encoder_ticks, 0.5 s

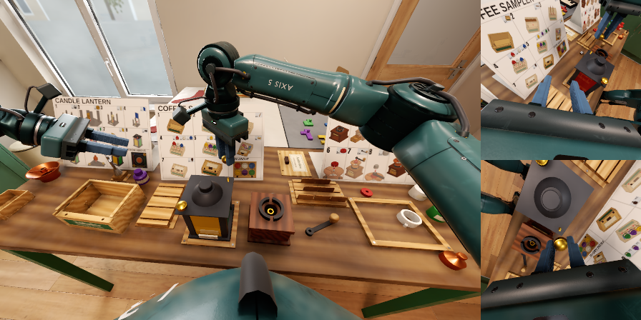R joints 99 2 -81 81 -83 100 -55, 428 64 237, 0 0 -100, 71 70 0, 24. L joints 78 94 -73 108 -41 59 -59, 424 331 259, 39 -74 -55, -88 -47 0, 36. Torso joints 384. Base. Camera 113 5 500, 76 5 -65, 7 -100 0
3170,2076,1125,2969,1107,3188,1423,24,2938,3118,1222,3277,1576,2723,1374,36,384,0,0,2048

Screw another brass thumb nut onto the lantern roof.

3131,2093,1096,2998,1075,3152,1425,0,2938,3119,1222,3278,1577,2723,1373,36,384,0,0,2048
